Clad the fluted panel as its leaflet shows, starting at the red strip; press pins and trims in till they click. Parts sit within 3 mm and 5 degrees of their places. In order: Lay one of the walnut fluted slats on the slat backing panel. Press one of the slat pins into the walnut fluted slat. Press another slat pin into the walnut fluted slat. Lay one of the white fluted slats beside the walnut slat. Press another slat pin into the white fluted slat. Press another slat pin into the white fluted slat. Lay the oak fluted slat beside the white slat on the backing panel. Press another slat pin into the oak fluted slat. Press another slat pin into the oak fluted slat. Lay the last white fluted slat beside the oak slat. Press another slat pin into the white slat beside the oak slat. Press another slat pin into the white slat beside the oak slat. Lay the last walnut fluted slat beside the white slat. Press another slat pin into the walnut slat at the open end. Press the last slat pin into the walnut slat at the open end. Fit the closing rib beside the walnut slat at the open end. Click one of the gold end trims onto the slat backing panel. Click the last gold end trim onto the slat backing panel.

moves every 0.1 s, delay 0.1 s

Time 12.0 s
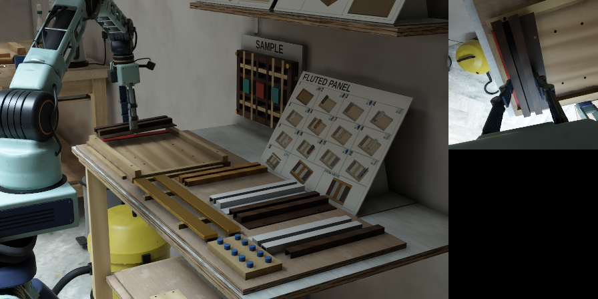C517 R424622713504600502549500413053e409525629

R500500500
hold
R500500500500500499500
hold
hold
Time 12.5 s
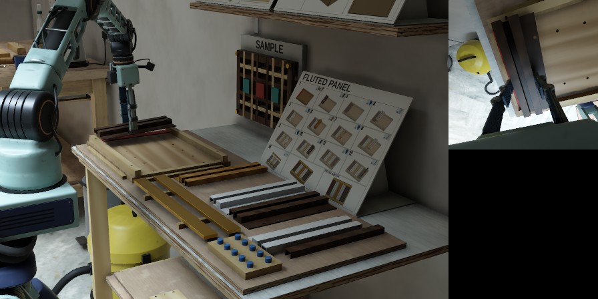C517 R424622714505600503549500413053e409525629

R503503502
R505506504
R504507504
R501505502
R499504499500500499500
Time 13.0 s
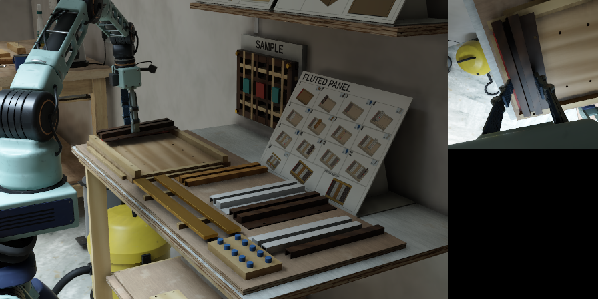C517 R426625715505600503549500413053e410528631

R498505498
R498505499
R499506500499500502500
R501507501498500503500
R501508501498500503500
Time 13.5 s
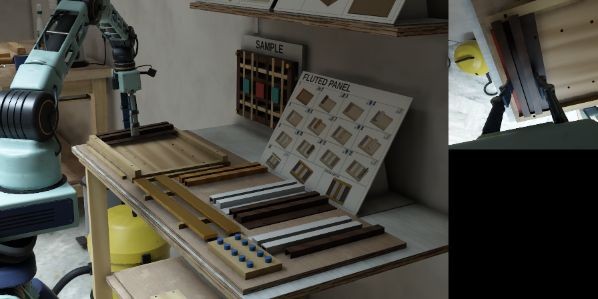C517 R425628715503600501549499413053e411530632

R500505501
R500502501500500501500
R500501501
hold
R500501500
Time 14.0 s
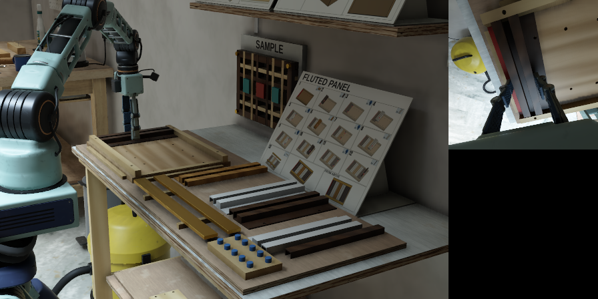C517 R426630715501600500549500413053e412532633

hold
hold
R500501500500500499510
R500501500500500499504
hold
hold
